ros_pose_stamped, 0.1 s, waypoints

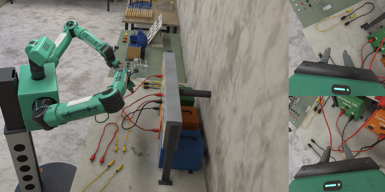R 592 2 265, 36 38 -85, 48 -86 -18, 43. L 576 284 257, 43 26 -87, 52 -86 0, 42. Base. Camera 167 -1456 1287, 28 77 -58, 95 -30 7
right_pose: {position: {x: 0.5921, y: 0.0016, z: 0.2651}, orientation: {x: -0.936, y: -0.221, z: -0.227, w: 0.151}}
right_gripper: {position: 0.0431}
left_pose: {position: {x: 0.5761, y: 0.2835, z: 0.2571}, orientation: {x: -0.931, y: -0.260, z: -0.248, w: 0.070}}
left_gripper: {position: 0.0425}
base: {forward: 0.0000, left: 0.0000, turn_left: 0.000}

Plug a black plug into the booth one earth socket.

right_pose: {position: {x: 0.6035, y: 0.0558, z: 0.2554}, orientation: {x: -0.919, y: -0.286, z: -0.226, w: 0.151}}
right_gripper: {position: 0.0440}
left_pose: {position: {x: 0.5468, y: 0.3018, z: 0.2300}, orientation: {x: -0.910, y: -0.325, z: -0.241, w: 0.088}}
base: {forward: -0.0001, left: 0.0000, turn_left: 0.000}
